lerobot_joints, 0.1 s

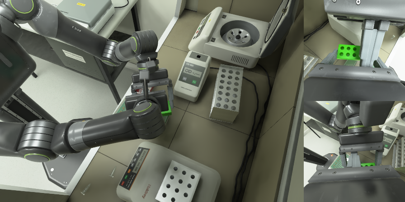R joints 74 -15 39 57 -105 101, 557 190 219, -43 63 -64, 83 56 0, 0. L joints 34 23 105 56 -97 -26, 591 176 169, 39 -57 -72, -83 -56 0, 100. Torso joints 775. Camera 772 -93 782, -28 41 -87, 89 44 -9
{"right_j1.pos": 73.5, "right_j2.pos": -15.1, "right_j3.pos": 39.4, "right_j4.pos": 57.0, "right_j5.pos": -104.8, "right_j6.pos": 101.0, "right_grip.pos": 0, "left_j1.pos": 33.5, "left_j2.pos": 22.6, "left_j3.pos": 105.2, "left_j4.pos": 56.2, "left_j5.pos": -97.5, "left_j6.pos": -25.7, "left_grip.pos": 91, "t1.pos": 775.0}

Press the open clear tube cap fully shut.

{"right_j1.pos": 73.0, "right_j2.pos": -15.3, "right_j3.pos": 39.2, "right_j4.pos": 56.5, "right_j5.pos": -104.3, "right_j6.pos": 100.5, "right_grip.pos": 0, "left_j1.pos": 33.5, "left_j2.pos": 22.6, "left_j3.pos": 105.2, "left_j4.pos": 56.2, "left_j5.pos": -97.5, "left_j6.pos": -25.7, "left_grip.pos": 82, "t1.pos": 775.0}
